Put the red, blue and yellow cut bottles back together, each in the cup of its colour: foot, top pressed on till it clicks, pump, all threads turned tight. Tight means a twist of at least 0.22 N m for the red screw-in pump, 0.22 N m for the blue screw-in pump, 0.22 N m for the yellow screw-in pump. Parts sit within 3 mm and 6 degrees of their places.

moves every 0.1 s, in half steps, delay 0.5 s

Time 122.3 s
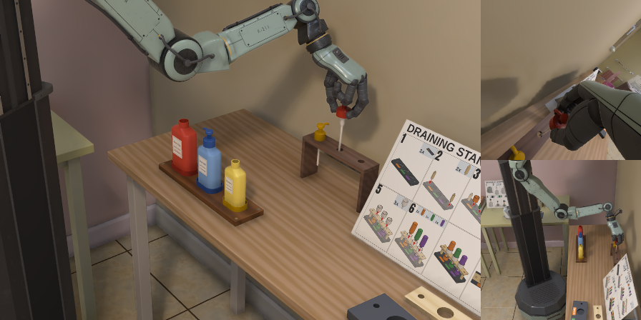C530 R564684650501600500587500451026t520532648i531577650m507577650r487550569e464640614

R454484510502464501500
R454486510500464500500
R452490509499464502500
R451492508501464503500
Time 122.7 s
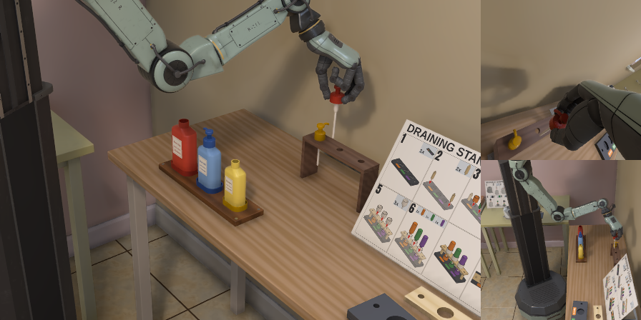C530 R558675651500600500597500478026t520532648i531577650m507577650r487551568e458645610

R452492509502464501500
R452494509502466501500
R450494510499466502500
R450494510499464502500
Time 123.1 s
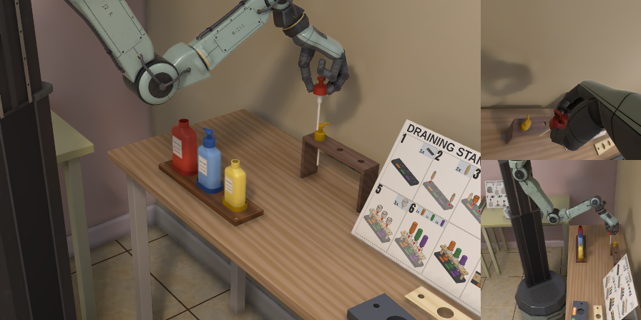C530 R548671653501600500600499506026t520532648i531577650m507577650r487551568e451649605

R451496511501464503500
R452498509501464503500
R451498508502464501500
R451498508502464501500
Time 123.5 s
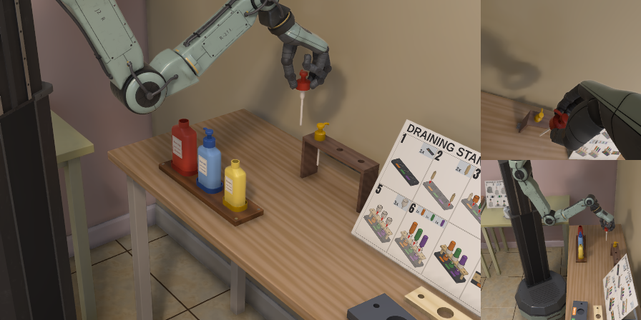C530 R537670655501600500594499533026t520532648i531577650m507577650r487551568e445653601

R451498508499464502500
R451498511499464502500
R451500511501464503500
R450500510501464503500
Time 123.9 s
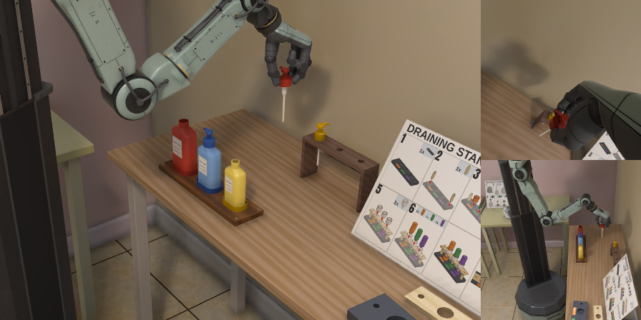C530 R526669657500600500582500558026t520532648i531577650m507577650r487551568e440655598

R450500510499464502500
R451498511500464500500
R451498511502464501500
R451500508501464503500
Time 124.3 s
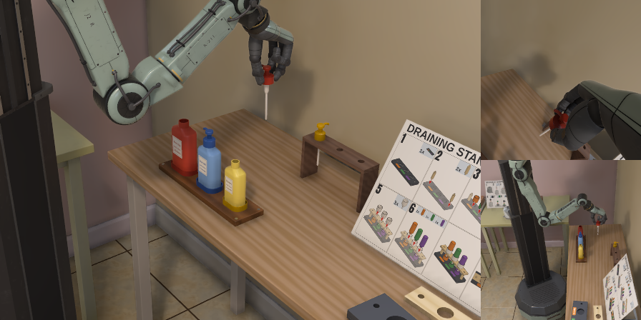C530 R515668659501600500563500578026t520532648i531577650m507577650r487551568e437656595

R451502508499466502500
R451502511499466502500
R451500511499464502500
R450500510499464502500
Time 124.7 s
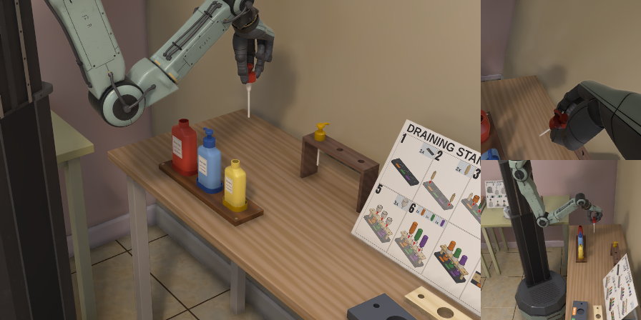C530 R504668661501600500538500592026t520532648i531577650m507577650r487551568e434657594

R451502508501464503500
R452502509501464503500
R450502510500464500500
R447502511500464500500t501525492r499501499
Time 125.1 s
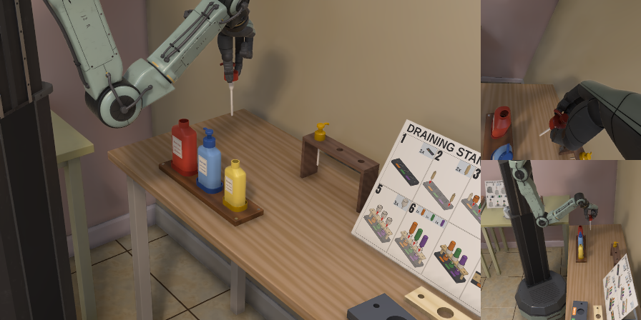C530 R491668664501600500508500600026t520532648i531577650m507577650r487551568e433657594

R442506512499466502500
R436510514499472502500
R443514511501480503500
R461514506502490501500
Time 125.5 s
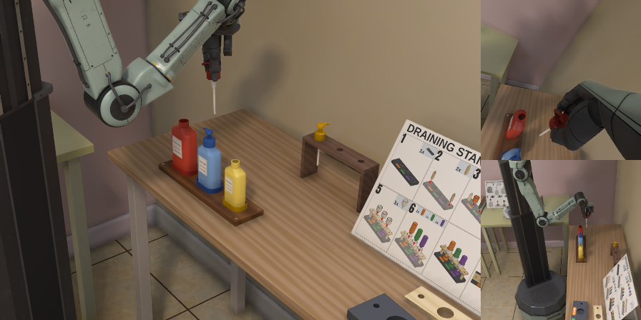C530 R480668666500600500480500598026t520532648i531577650m507577650r487551568e432657595

R480512503500496500500
hold
R500502500
hold
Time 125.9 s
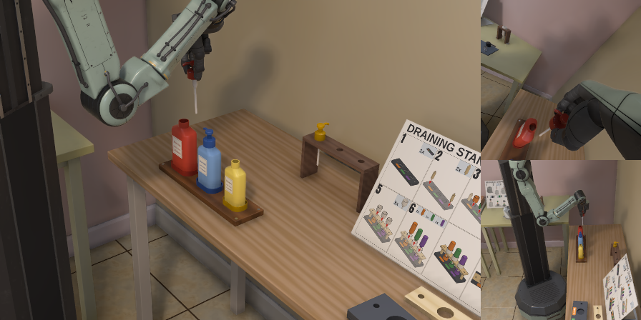C530 R469670668501600500459501591026t519532648i531577650m507577650r486552567e430658596

hold
R498510499
R496520500
R496526500500494500500
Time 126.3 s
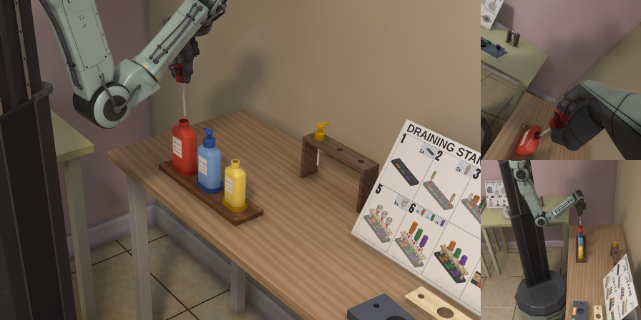C530 R463672669501600500455500589026t519532648i531577650m507577650r486552567e427658594

R498528499500484500500
R501532498502480501500
R501534498500478500500
R501534498500476500500
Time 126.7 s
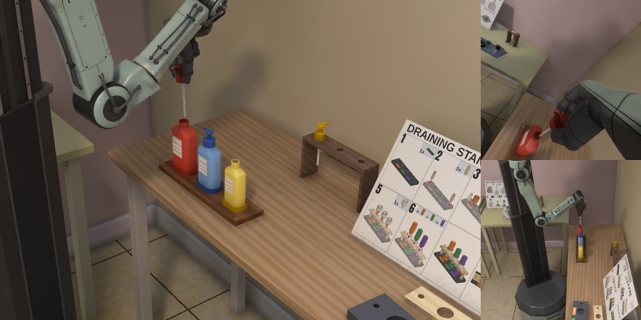C530 R463673669500600500455500589026t519532648i531577650m507577650r486552567e427658594

R500532500500476500500
R500534500500476500500
R502534501500476500500
R502534501500476500500
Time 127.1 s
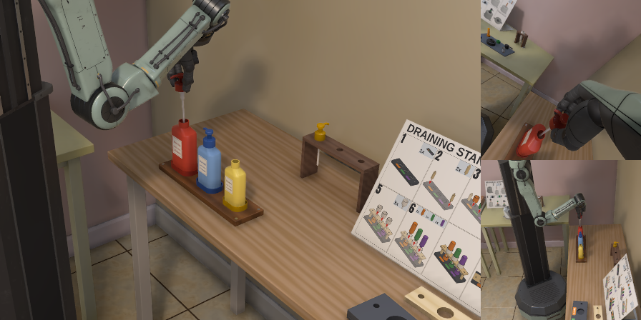C530 R463679669500600500446500584026t519532648i531577650m507577650r486552567e426658593

R501534498500476500500
R501534498500476500500
R500532500500476500500
R500528500500478500500
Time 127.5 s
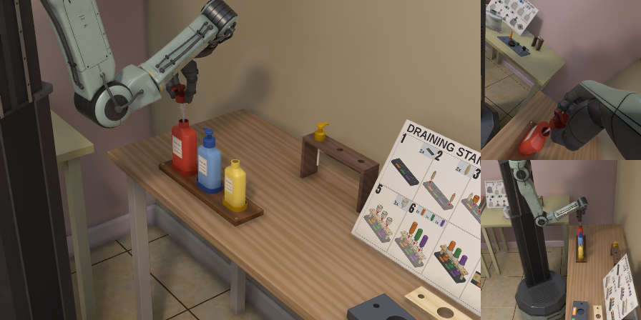C530 R463688669500600500430500571026t519532648i531577650m507577650r486552567e428658596

R500524500500482500500
R500520500500488500500
R500518500500494500500
R501516498
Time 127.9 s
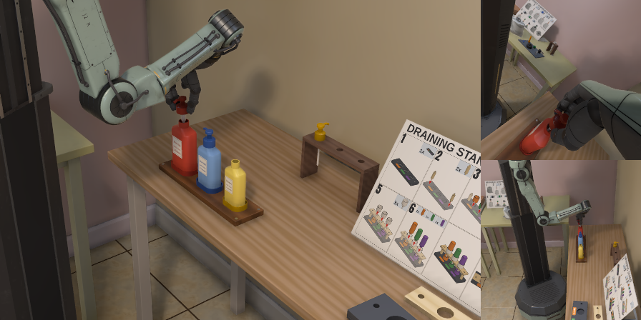C530 R463695669500600500419500559026t519532648i531577650m507577650r486552567e430657598

R501512498
R500508500
hold
hold
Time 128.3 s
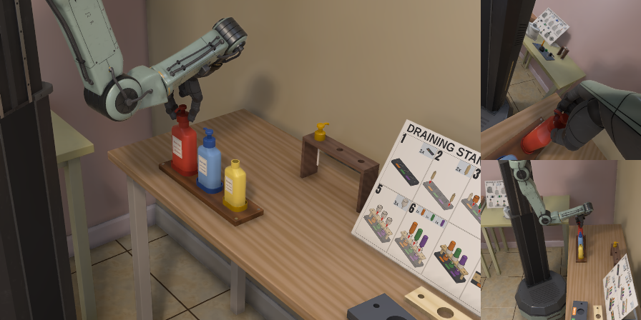C530 R463701669499600500412499547026t519532648i531577650m507577650r486552567e432656600

R500502500498522499500
R500502500498546499500
R498504499501570498500
R498504499501588498500
